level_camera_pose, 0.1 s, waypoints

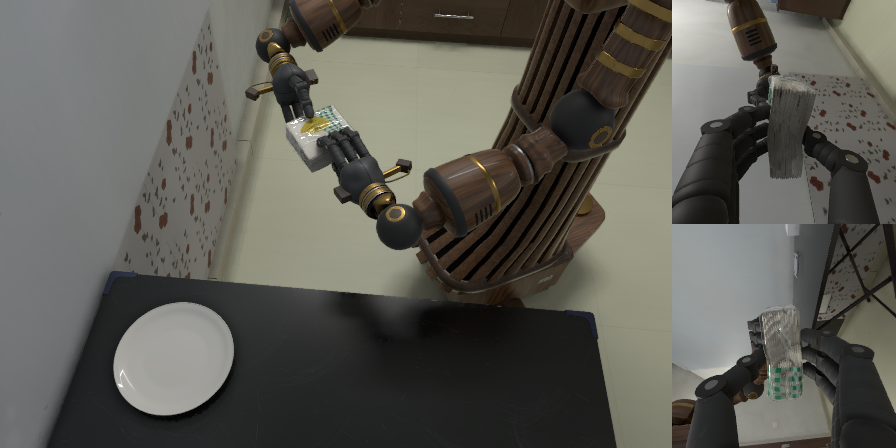R -47 819 832, 36 6 -93, -3 100 5, 38, tips 0 -28 145, 23 27 147, 0 27 147, -23 27 147. L 4 810 748, -46 16 87, 8 99 -14, 26, tips 0 23 144, 23 -21 147, 0 -21 147, -23 -20 146. Camera 1713, 1 82 58, 100 -1 0
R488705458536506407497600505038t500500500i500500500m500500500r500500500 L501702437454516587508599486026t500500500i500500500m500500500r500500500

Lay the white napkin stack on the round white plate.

R489704458539517410493598516037i500499500m500499500r500499500 L501702437454516587508599486011t500486495i500507497m500509497r500507497
